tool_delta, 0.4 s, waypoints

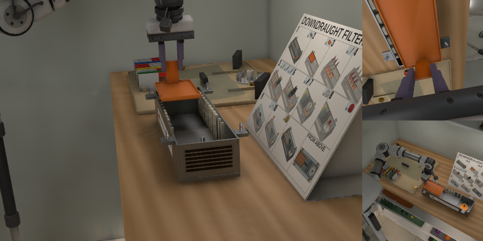R -41 286 1355, -2 98 17, -99 0 -14, 31. Base. Camera 1232, -2 30 95, 100 6 0

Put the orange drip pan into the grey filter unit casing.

R504490515501501499469 B500500500
